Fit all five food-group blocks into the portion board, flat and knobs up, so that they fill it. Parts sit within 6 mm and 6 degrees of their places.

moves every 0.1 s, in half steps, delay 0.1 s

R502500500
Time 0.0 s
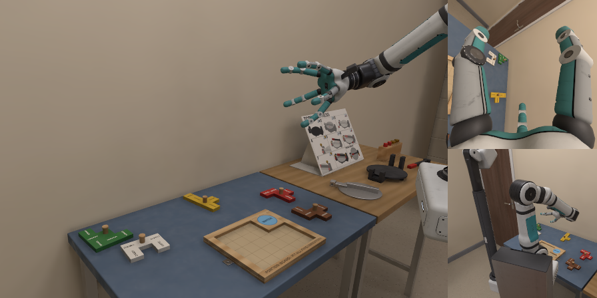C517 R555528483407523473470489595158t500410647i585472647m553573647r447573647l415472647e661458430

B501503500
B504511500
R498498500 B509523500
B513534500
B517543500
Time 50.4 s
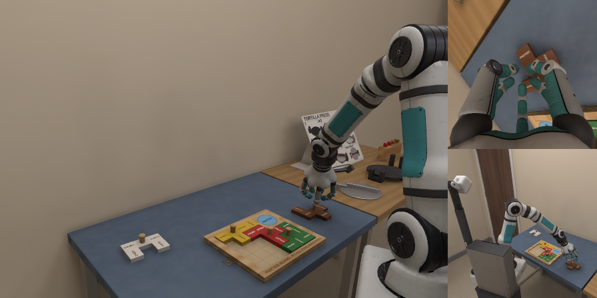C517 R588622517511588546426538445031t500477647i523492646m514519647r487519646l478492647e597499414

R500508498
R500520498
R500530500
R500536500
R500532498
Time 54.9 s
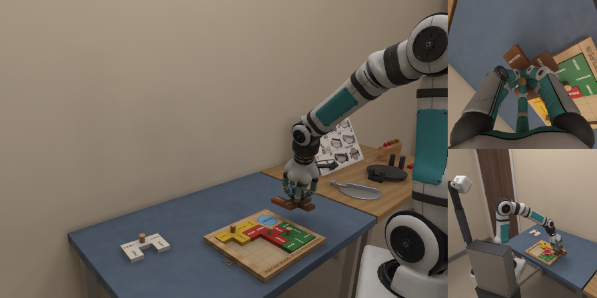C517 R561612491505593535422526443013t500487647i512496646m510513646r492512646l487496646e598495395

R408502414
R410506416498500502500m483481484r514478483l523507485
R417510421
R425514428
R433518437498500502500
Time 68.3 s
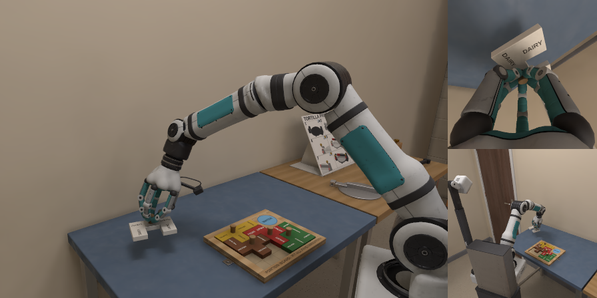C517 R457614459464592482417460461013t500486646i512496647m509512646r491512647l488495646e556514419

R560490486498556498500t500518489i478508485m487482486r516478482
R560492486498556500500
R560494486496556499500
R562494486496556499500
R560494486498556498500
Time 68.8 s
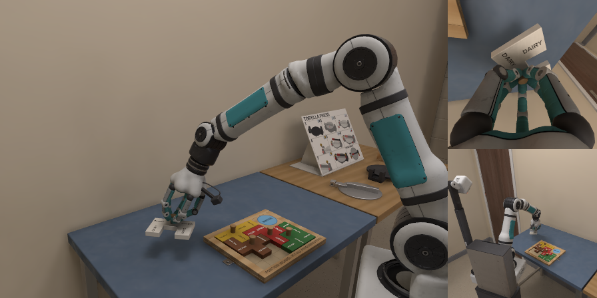C517 R473613455460592500409460510013t500486646i512496647m509512646r491512647l488496646e572503408

R560494486498556498500
R560496487498556500500
R560498487496556501500
R560498487496556501500t500518488l520507486
R558496487498554500500
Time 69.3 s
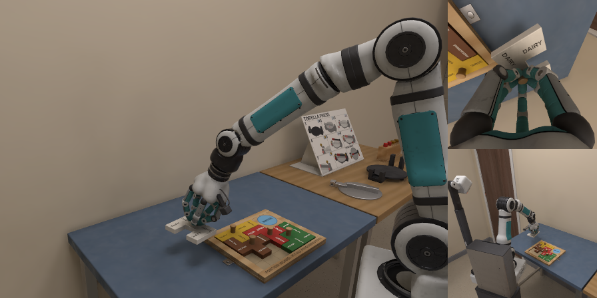C517 R489612453465592518427461556013t500486646i512496647m509512646r491512647l488496646e584498399

R556496487500554500500
R556498487500556500500
R558500487498556500500
R560500487498556500500
R560500487500558500500i479508485r516477481
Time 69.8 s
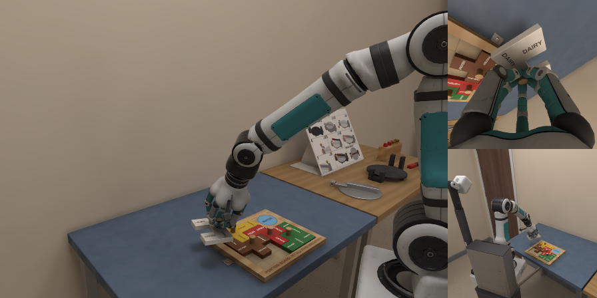C517 R505612450478592533464461585013t500487646i512496647m509512646r491512647l488496646e593496392

R558502487500558500500
R558504487500558498500
R558502489500558498500
R558504489498556500500
R558506489498556500500
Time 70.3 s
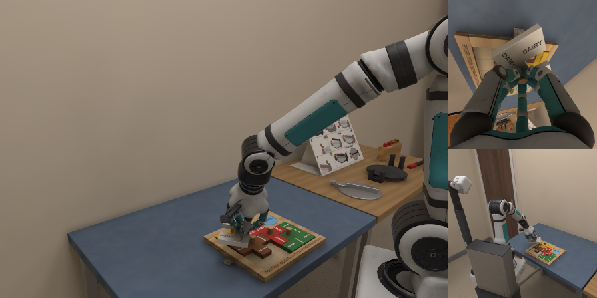C517 R521613447498592539513461591013t500486646i512496647m509512646r491512647l488496646e598495390

R558506489500556500500
R554506491500552500500
R550508490500548500500
R543512491500542500500
R537516495500536500500
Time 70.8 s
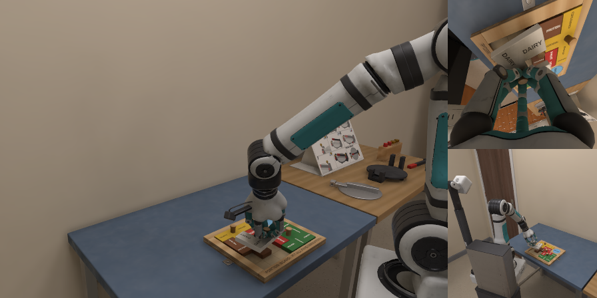C517 R536616444516592536553461576013t500486646i512496647m509512646r491512647l488496646e599495390

R525526497500524500500
R512534500500512500500t501519488i479508486r516477480l519507487
R506532499
R504522501
R502512500
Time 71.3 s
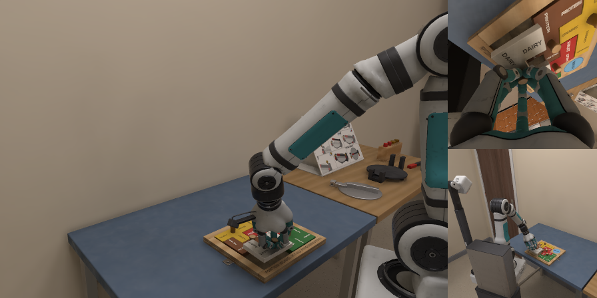C517 R539624443520592534561461569013t500486646i512496647m509512646r491512646l488496646e594496392

hold
R500500500
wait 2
R502498502
hold
R502502502
R502506502498500502500
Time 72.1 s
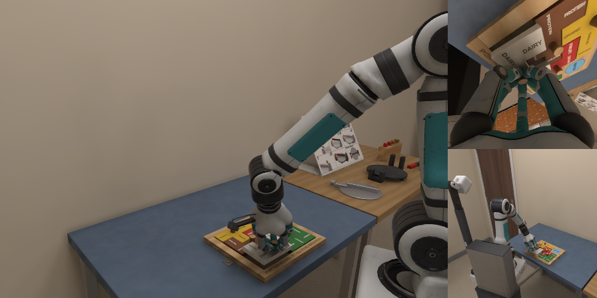C517 R539625443520592534561461569013t500486646i512496647m509512646r491512646l488496646e593496392

R502508500
R502510500
R502508500
R502506500
R504502501t501519487m487483487r517476480l519506488
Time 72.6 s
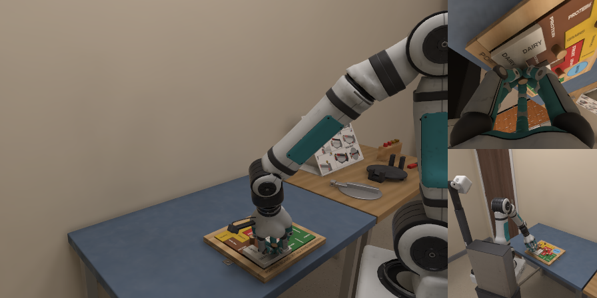C517 R539627443520592533561462569013t500486646i512496647m509512646r491512646l488496646e591496393

R504502501
R504500501500500498500
R504500501499500496500
R502502502497500494500t501519487i480508486l518507488
R500504502497500494500t501519487
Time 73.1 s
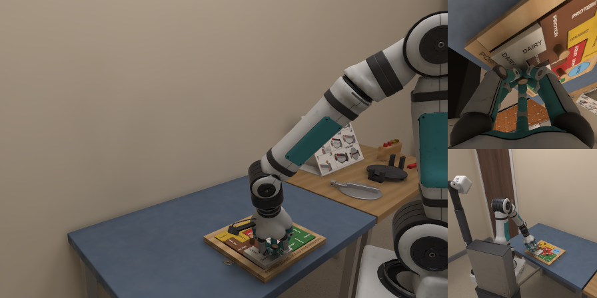C517 R540628443522592532560461570013t500487646i512496647m509512646r491512646l488495646e589496394

R500506502497500496500t501519487r517476479
R498506500t501519488l518506488
R500506500t501519488
R500506500t501519488
R502504502t501519487
